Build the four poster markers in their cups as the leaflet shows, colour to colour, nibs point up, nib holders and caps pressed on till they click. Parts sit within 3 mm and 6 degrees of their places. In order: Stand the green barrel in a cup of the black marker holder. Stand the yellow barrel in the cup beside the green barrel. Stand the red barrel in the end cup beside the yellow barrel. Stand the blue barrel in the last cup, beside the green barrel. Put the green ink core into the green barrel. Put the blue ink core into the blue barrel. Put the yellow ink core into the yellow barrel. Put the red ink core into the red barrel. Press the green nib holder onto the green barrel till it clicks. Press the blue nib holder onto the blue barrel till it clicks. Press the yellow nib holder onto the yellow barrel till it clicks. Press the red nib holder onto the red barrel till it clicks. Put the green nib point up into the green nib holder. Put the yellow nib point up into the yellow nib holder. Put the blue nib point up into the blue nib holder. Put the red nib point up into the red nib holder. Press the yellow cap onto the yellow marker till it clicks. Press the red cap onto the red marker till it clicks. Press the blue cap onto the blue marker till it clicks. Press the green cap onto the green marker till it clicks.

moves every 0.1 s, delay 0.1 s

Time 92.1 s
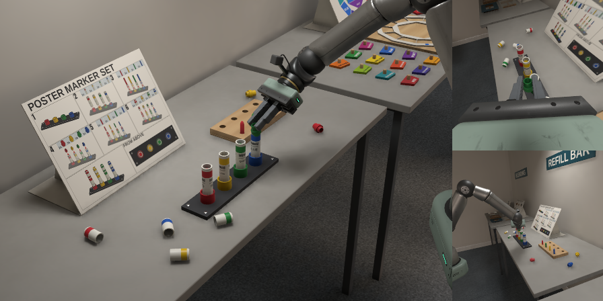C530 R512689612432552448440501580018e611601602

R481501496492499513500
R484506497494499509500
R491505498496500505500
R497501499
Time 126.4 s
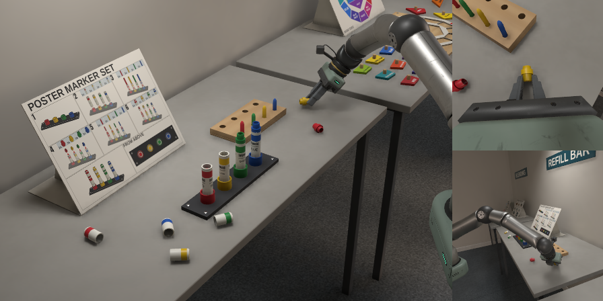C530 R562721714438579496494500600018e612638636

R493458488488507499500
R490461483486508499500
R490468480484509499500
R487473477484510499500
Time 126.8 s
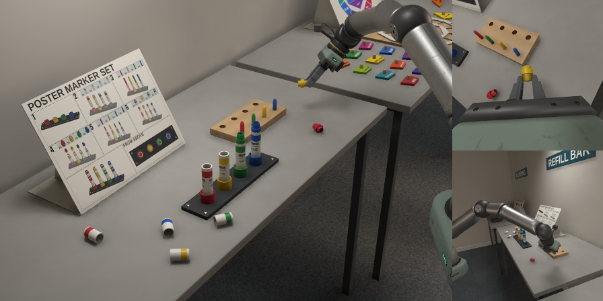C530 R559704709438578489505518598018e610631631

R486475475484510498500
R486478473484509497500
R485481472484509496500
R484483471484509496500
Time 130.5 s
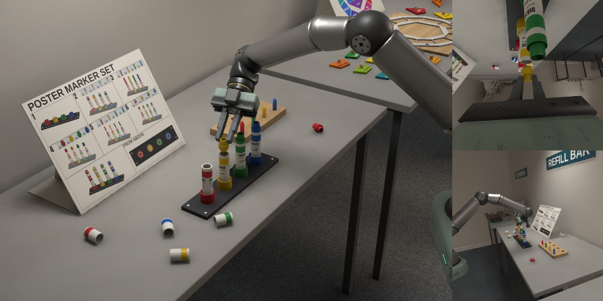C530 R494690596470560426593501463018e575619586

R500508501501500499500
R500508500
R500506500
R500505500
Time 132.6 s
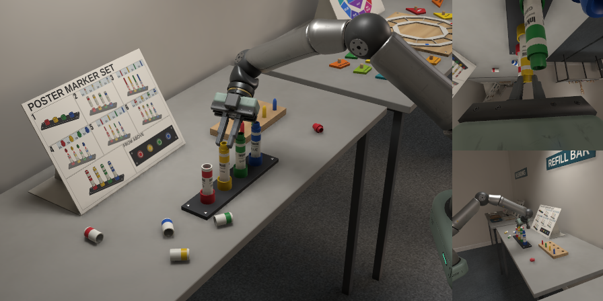C530 R495694596471561427593501463018e574620585

R500502500
R500504500
R500504500
R500502500500500500519
hold
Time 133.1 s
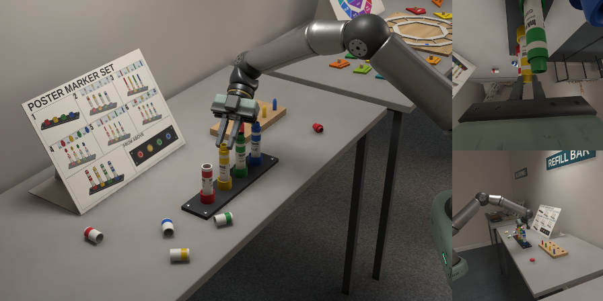C530 R495695596471561426593500463018e573620585

hold
hold
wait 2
R503489504
R508479510502499500508
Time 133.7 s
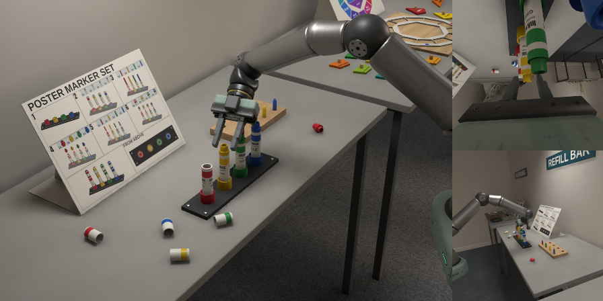C530 R495695596471561426593500463037e573620585

R519481524506497501500
R527488536510495503500
R532494542512493503500
R533499542513491502500
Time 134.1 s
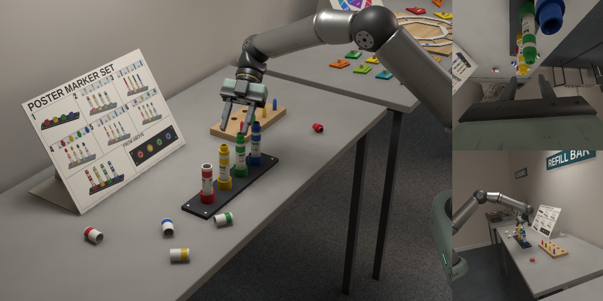C530 R502688606472567431594505467045e579615587

R532503543514490502500
R532504542514490502500
R533506542513490501500
R533507542513489500500e503501507
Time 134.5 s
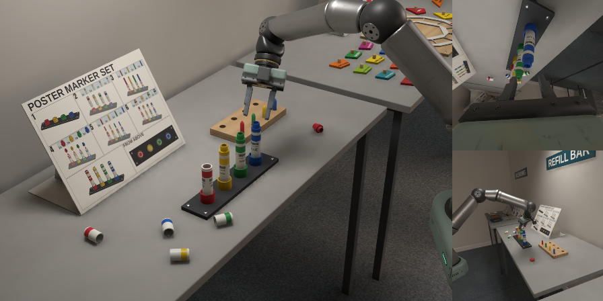C530 R518688624479579443598514483045e583613591

R532509543513489500500
R532510541512488500500
R533512541511488499500
R532513541511488499500
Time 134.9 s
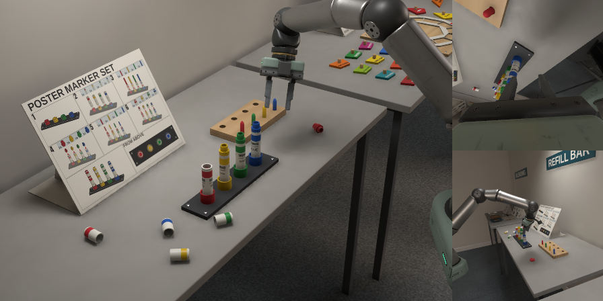C530 R533692643488589456599515503045e585613595

R531515541511487499500
R531517539511486498500
R531521538510486497500
R530523537509487497500
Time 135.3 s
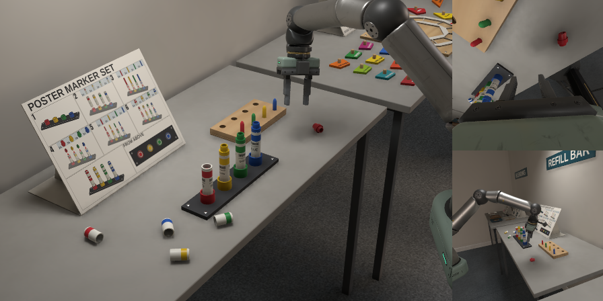C530 R548699661497595470596511526045e587616600

R528528535509487497500
R525533530508488497500
R517531519505492498500
R509525508502497499500
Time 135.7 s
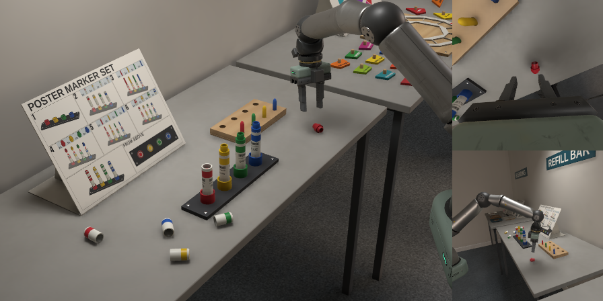C530 R561711676507598482589502545045e587621607

R503514502
R500505500501500500500
hold
hold
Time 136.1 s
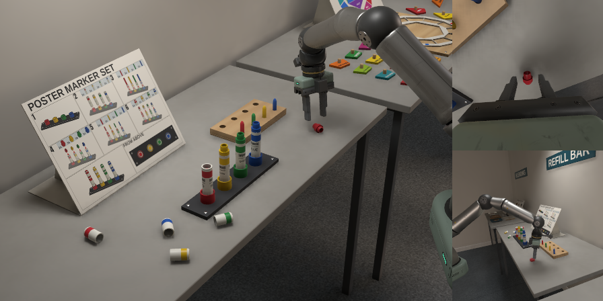C530 R563718678508598485588500548045e586624609

R500508500
R500516499e494508501
R500518498
R500515499
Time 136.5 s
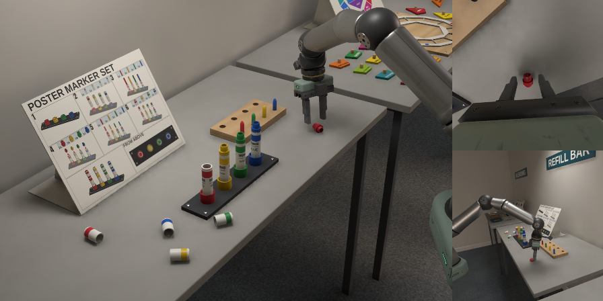C530 R563722678508599485588500548045e585625609

R501509500
R501505500
R500502500
hold
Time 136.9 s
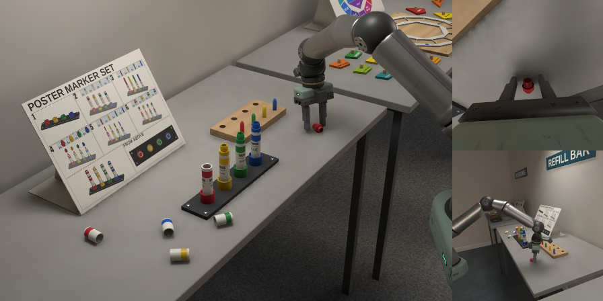C530 R563726677508599485588500548045e584627610

R500500500500500500460
R500500500500500500460
R500500500500500500460
R500500500500500500482
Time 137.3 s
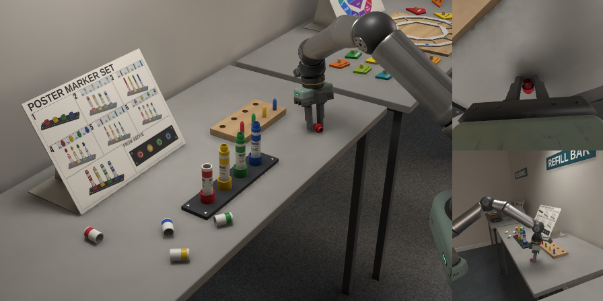C530 R563726677508599485588500548018e584627610

hold
hold
R499487499
R496472496501499501500
R490463488504498505500
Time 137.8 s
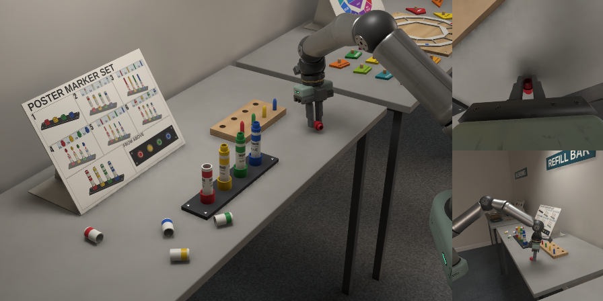C530 R563722677508599485588500548018e584626609

R484460479507497509500
R478461473509495511500
R476466471511494512500
R474471469511494513500
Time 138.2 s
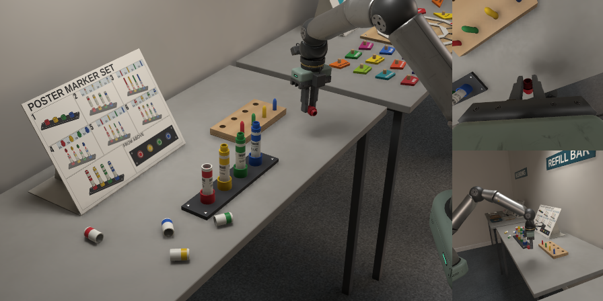C530 R554706667495600498584506554018e590611596

R473472467511494513500
R472475466511494513500
R471476465511494514500
R471478464511494514500
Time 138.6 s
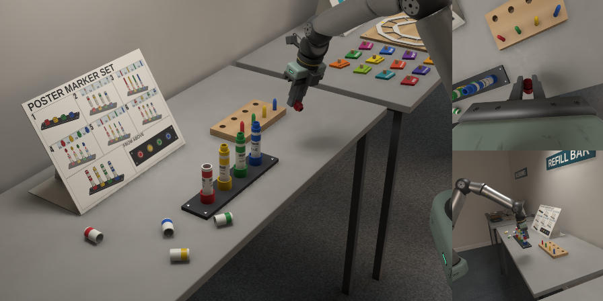C530 R542694653474596514577512563018e600597580

R471479464511494513500
R470481463511494513500
R470482463511494514500
R469483463512494514500
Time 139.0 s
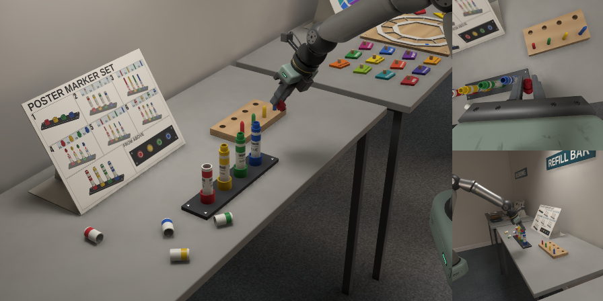C530 R528685637454584527568514572018e611589569

R469484463512494513500
R469486461511494513500
R469488461511494514500
R469490461511494514500
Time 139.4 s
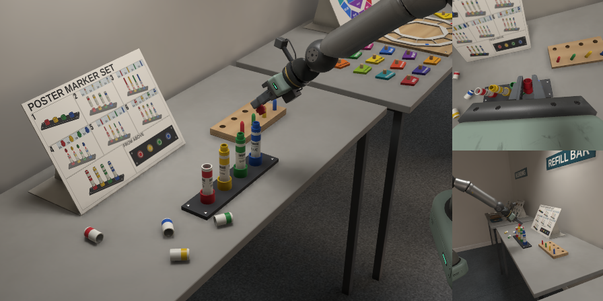C530 R514678620435567536558513580018e616587563

R469491461511494514500
R468494460511494514500
R468497460512494513500
R468502460512494513500
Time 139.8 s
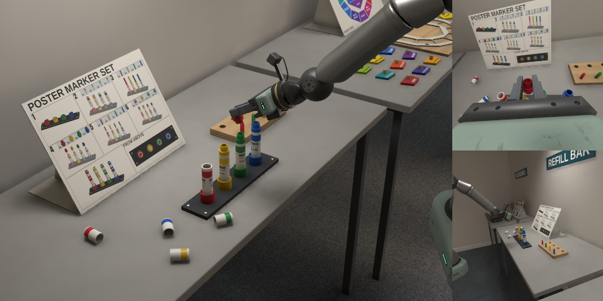C530 R499675603420545539548509587018e613588563

R469508461511494514500
R472519464510494513500
R476527470509495511500e454527499
R485529481506497507500
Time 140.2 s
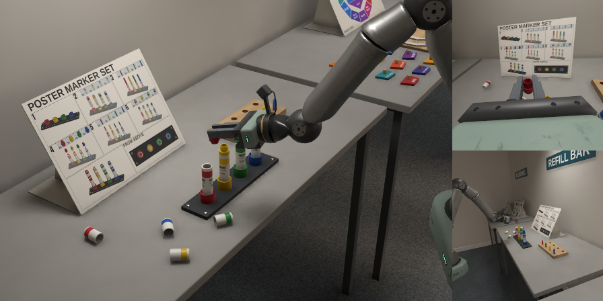C530 R486681587410523538539502592018e597595561

R493526491503498504500
R498515497
hold
R501500501
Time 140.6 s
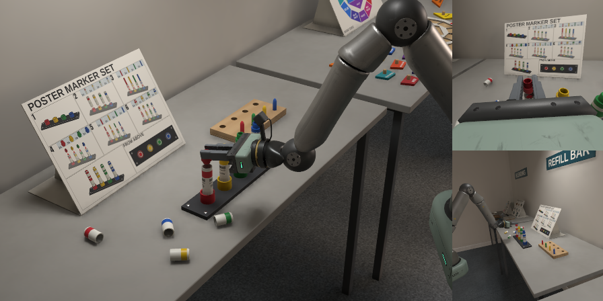C530 R482690583408516536537500593018e584603561

hold
hold
hold
R500504500
R500508500
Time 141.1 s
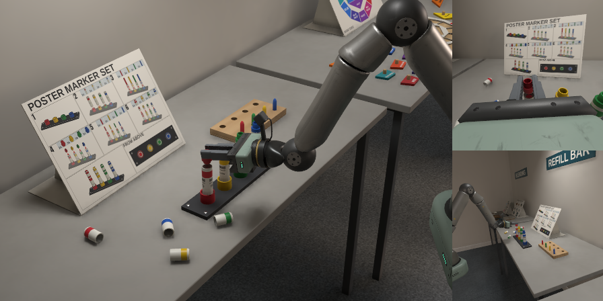C530 R483690583408516536537500593018e584603561

R499508500
R500507500
R500505500
R500503500
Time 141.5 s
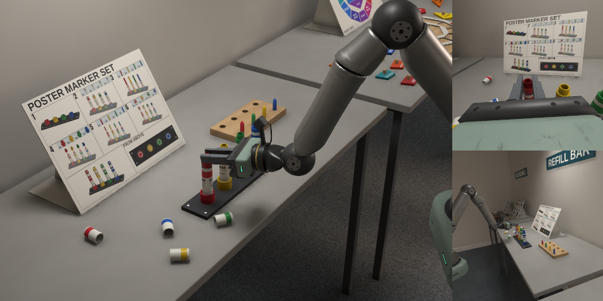C530 R483693583408516536537500593018e582605561

R500502500
hold
R500500500
hold
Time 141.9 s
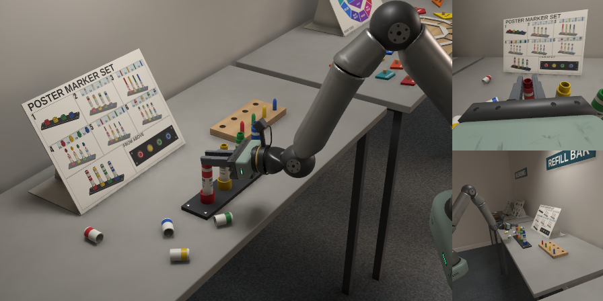C530 R483694583408516536537500593018e581606561

R500501500
R500505500
R500509500
R500512500
R500515500
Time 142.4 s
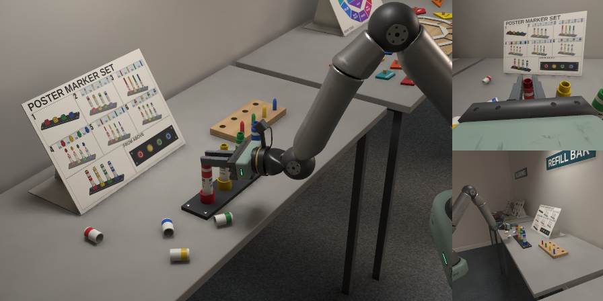C530 R482694583408514537537500593018e580607562

R501515500
hold
R501506500
R501500500
